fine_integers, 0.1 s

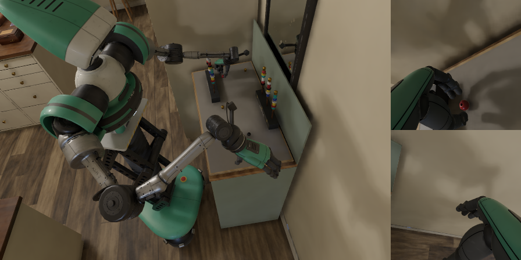R 578 -173 1158, 0 0 -100, 100 0 0, 96, tips 15 -12 123, 21 106 124, 4 106 125, -13 107 122, -28 104 102. L 320 621 842, -13 -11 -98, 65 -76 0, 31, tips 15 -24 125, 24 -70 126, 6 -70 126, -10 -41 66, -22 -39 59. Base. Camera 580 -575 1865, -25 57 -78, 96 23 -14
57811,-17297,115822,-22207,-22211,10,9600,1495,-1202,12307,2112,10564,12424,395,10632,12533,-1255,10667,12163,-2816,10435,10223,31979,62110,84247,28805,10703,-2536,3149,1524,-2360,12471,2367,-6982,12573,637,-7035,12565,-979,-4072,6581,-2174,-3908,5931,0,0,0

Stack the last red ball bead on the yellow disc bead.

57807,-17295,115826,-22206,-22212,9,9600,1492,-1200,12307,2112,10562,12425,393,10631,12533,-1256,10666,12164,-2816,10434,10224,32021,62114,83224,28816,10689,-2516,3200,1541,-2367,12473,2344,-7049,12592,635,-7042,12563,-981,-4079,6526,-2157,-3908,5935,6,-3,-2
